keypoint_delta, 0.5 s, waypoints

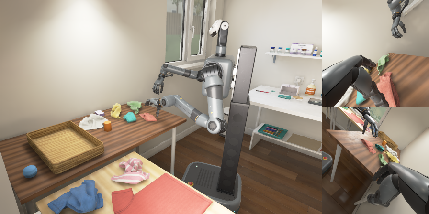R -3 537 1791, 0 100 -1, -56 -1 -83, 40, tips 17 18 124, 26 76 124, 6 75 125, -15 75 121. L -45 549 1375, -29 88 37, 54 47 -70, 96, tips 17 12 122, 29 -106 124, 6 -107 124, -18 -106 121. Base. Camera 1378, 1 36 93, 100 -2 0

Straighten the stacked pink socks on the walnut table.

R500500500t500500500i500500500m500500500r500500500 L497510501500494503512514486t500485503i499508502m500506500r500508500
